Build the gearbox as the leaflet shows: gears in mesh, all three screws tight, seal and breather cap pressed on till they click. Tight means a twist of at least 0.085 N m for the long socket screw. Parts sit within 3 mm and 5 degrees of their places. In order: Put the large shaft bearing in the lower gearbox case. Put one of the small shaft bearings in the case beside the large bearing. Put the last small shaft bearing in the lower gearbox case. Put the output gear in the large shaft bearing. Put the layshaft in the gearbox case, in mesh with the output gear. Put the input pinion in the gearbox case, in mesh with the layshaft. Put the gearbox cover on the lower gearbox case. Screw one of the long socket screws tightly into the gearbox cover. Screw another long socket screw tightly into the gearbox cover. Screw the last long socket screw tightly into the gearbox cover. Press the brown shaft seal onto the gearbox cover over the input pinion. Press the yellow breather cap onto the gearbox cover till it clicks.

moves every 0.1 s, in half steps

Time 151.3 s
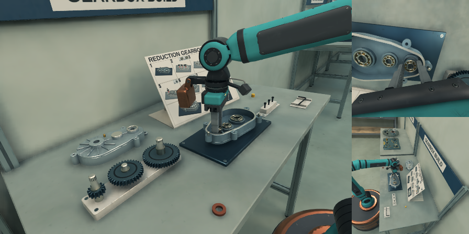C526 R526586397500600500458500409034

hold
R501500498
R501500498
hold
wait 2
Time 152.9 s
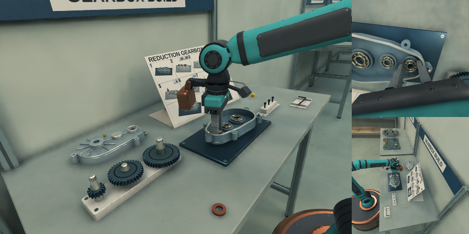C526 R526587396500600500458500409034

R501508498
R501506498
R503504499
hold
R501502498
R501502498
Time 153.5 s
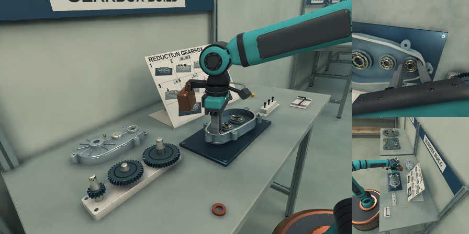C526 R526588396500600500458500409034

hold
hold
R501498498
R503494499
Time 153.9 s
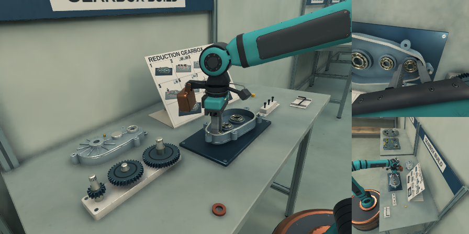C526 R526589396500600500458500409034

hold
hold
R502498501
R501500498
hold
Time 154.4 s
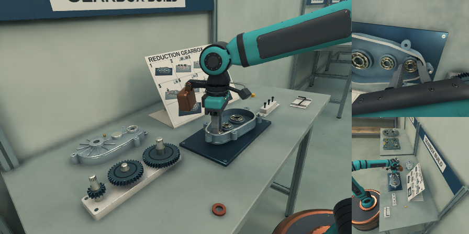C526 R526589396500600500458500409034

R501500498
hold
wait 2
R503500499
hold
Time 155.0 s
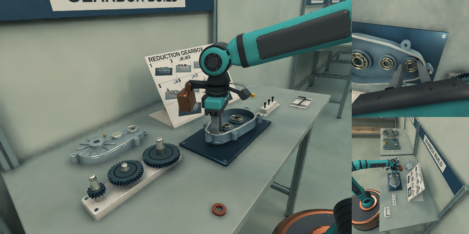C526 R526589396500600500458500409034

hold
hold
R501498498500502500514
R501498498500502500505
hold
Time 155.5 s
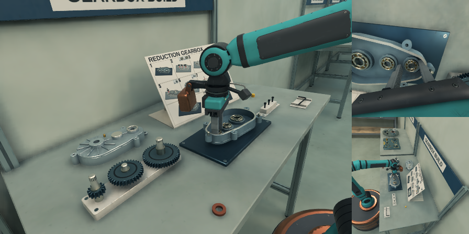C526 R526589397500600500458500409039

hold
R500496500
R502482501
R498462499501498503500
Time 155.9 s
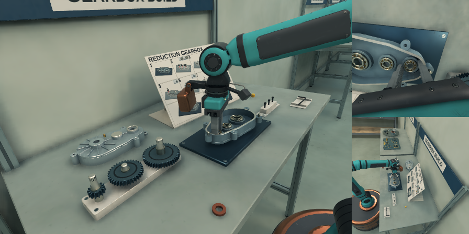C526 R526589396500600500458500409039

R488438493504496509500
R471424482507492519500
R443424467512488529500
R418434453514486535500
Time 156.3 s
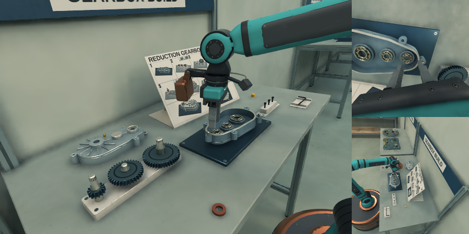C526 R522579394493600503461500408039

R399448443515484540500
R390458435514484542500
R386466433514484542500
R386472433511484542500
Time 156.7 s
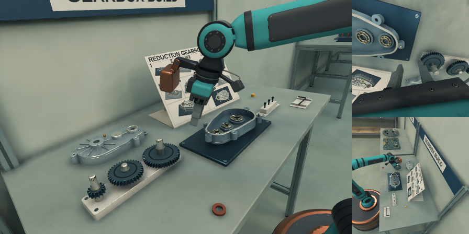C526 R506572385472595510469500405039

R390482438511484542500
R399492443510484544500
R415506456510484544500
R430516468508484543500
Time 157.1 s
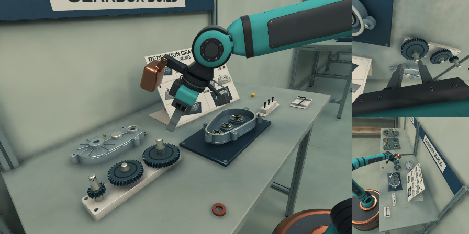C526 R489570377451586512477500403039

R452520482506488535500
R470518491505490527500
R486514496
R494510498
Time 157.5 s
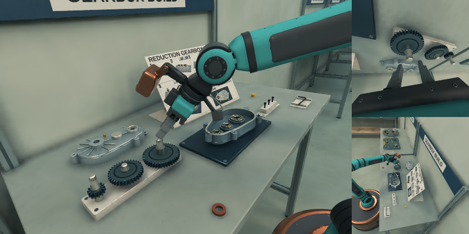C526 R483573374438578511482500402039

hold
R500504500499500502500
hold
hold
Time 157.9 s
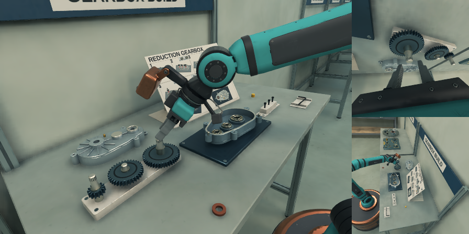C526 R482574374436576511483500401039

hold
R497508501500500500503
R493518503
R489530503
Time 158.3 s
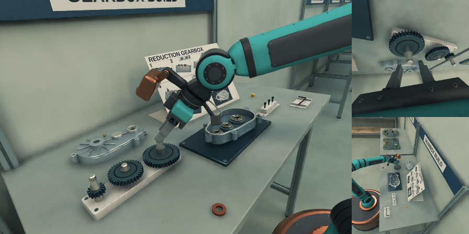C526 R481576375436576511483500401042

R486536503
R489534503
R490530501
R494522501
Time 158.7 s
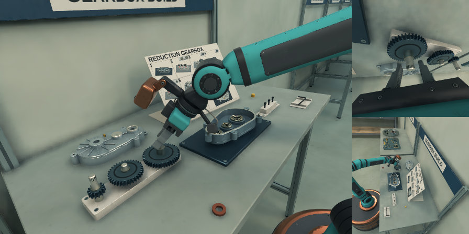C526 R479581375436576511483500401042

R496516500
hold
hold
hold
hold
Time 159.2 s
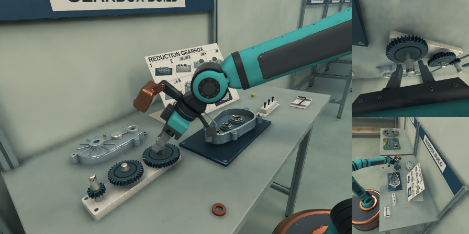C526 R479583375436576511483500401042

R503498499500500500460
R503498499500500500460
R503498499500500500460
hold
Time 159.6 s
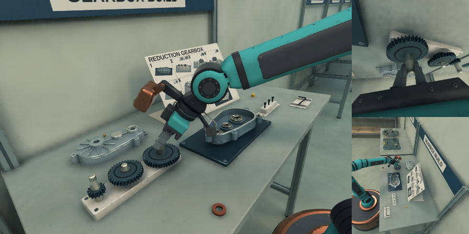C526 R479583375436576511483500401020

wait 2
R503486499
R503466499
R514442509500504500500
R536416525501512503500
R569408544501518503500
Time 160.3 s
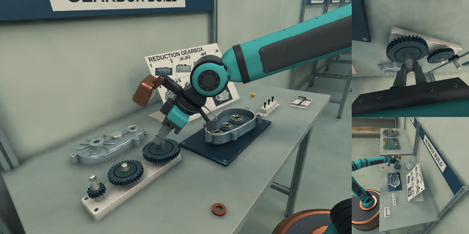C526 R480578376437577512481500402020

R595418562501522503500
R614434574501524503500
R623454582501526503500
R626466584502526501500
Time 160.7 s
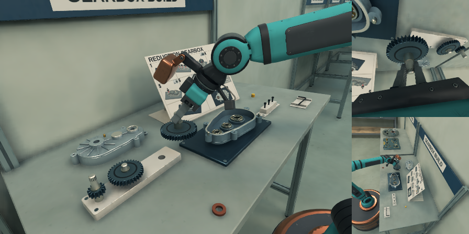C526 R495568387438576519470500405020

R629472584502526501500
R629476584502526501500
R631478585502526501500
R631482585500526500500
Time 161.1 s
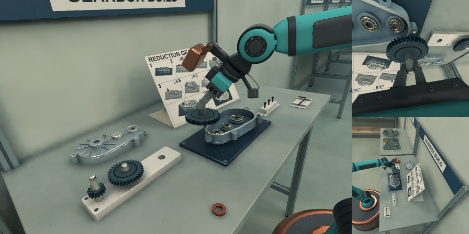C526 R515565400442576528457500410020

R631486585500526500500
R626492584502524501500
R622500580502524501500
R609512571502526501500
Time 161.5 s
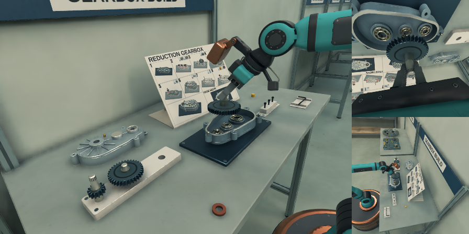C526 R534564413445576535446500416020

R590526557502526501500
R564532541502524501500
R537532523502518501500
R520522510500512500500
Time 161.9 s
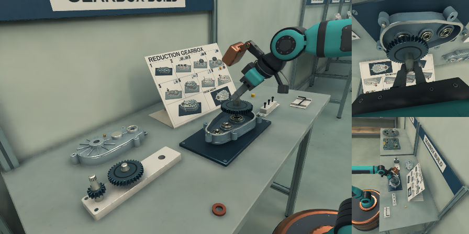C526 R546569421450576542435500424020

R510514504
R504504500500504500500
R503500499
hold
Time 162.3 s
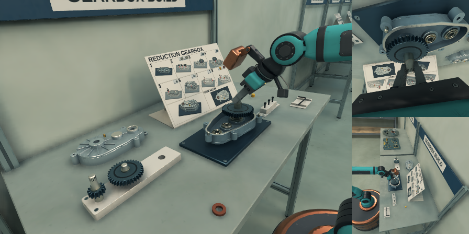C526 R546572421452576543433500426020

hold
hold
R504494498
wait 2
R502498497
R501502498
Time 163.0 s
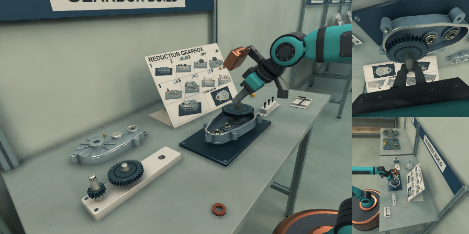C526 R547573421452576543433500426020

R501506498
R501508498
hold
hold
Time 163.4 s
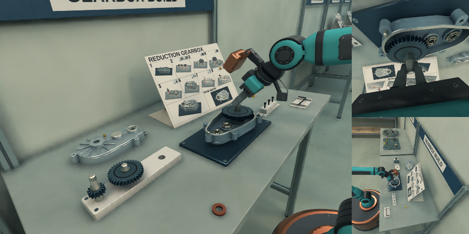C526 R546575421452576543433500426020

hold
hold
R502500497
R502506497
R504510498
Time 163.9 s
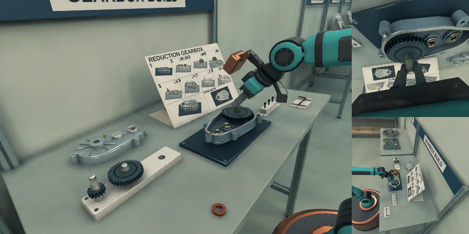C526 R546576421452576543433500426020

R504510498
hold
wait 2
R502492497500500500500
hold
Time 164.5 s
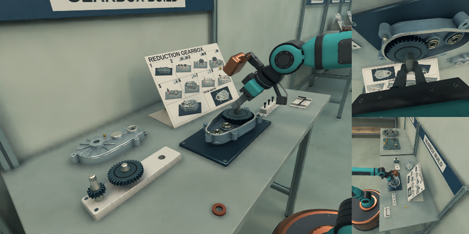C526 R546577421452576544433500426020

hold
hold
R501498498500500500519
hold
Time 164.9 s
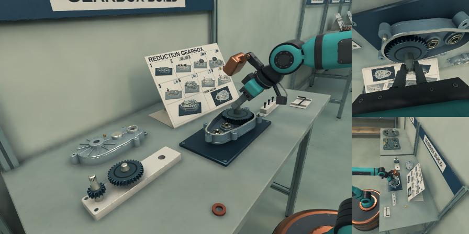C526 R546577421452576544433500426032

hold
hold
R502500501
R504486498500498500500
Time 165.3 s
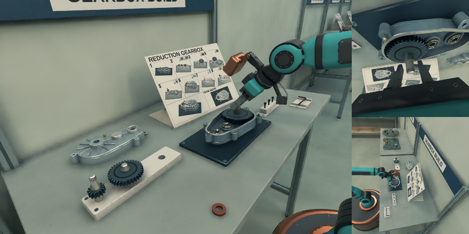C526 R546577421452576544433500426039

R505466492500494500500
R500432481500490500500
R492402471500484500500
R469388455500480500500
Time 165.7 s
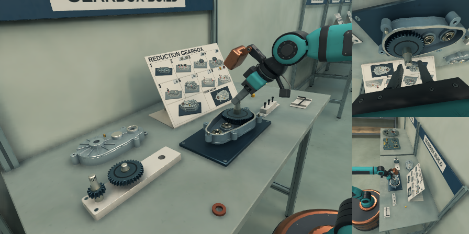C526 R546569419450576542436500423039

R445388437500478500500
R420408421500478500500
R401430409499478502500
R387456402499476502500
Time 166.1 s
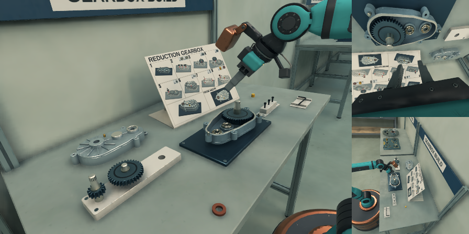C526 R536554409446576536445501416039

R377474399499476502500
R373488398499476502500
R371494397499476502500
R371498397499476502500
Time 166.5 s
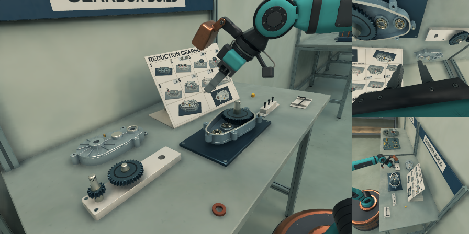C526 R517551394442576529456501410039

R372500396499476502500
R374500397499476502500
R374502397499476502500
R373504398499476502500
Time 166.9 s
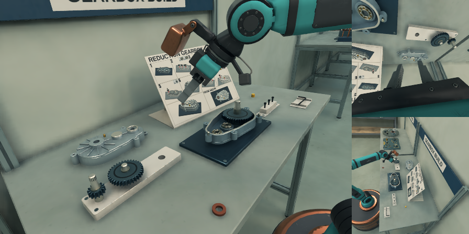C526 R498550379439576522467501406039

R373510398499476502500
R374524399499476502500
R378538404499476502500
R388562415499476502500
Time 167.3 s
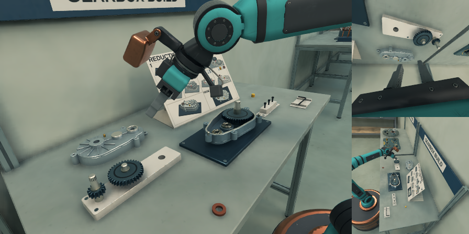C526 R478553364436576514479501402039

R403580429499476502500
R425590446499478502500
R449590465499478502500
R468574480499480502500
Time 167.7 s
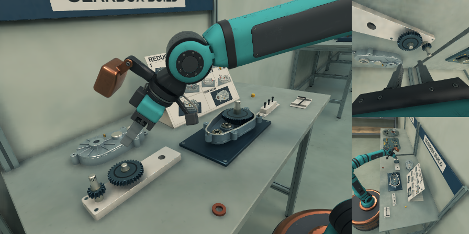C526 R464566354435576506491501400039

R482556491499484502500
R490534496
R497518498
R500510500
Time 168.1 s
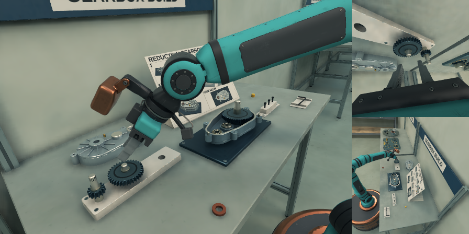C526 R462573353434575502498500400039

hold
R502502501
hold
hold
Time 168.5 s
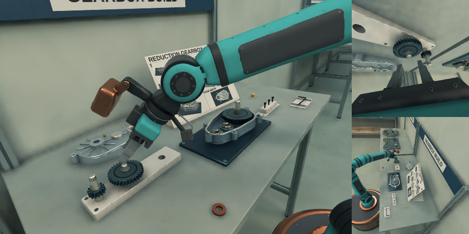C526 R462574353434575501498500400039

hold
R498508499
R494518501
R490530501
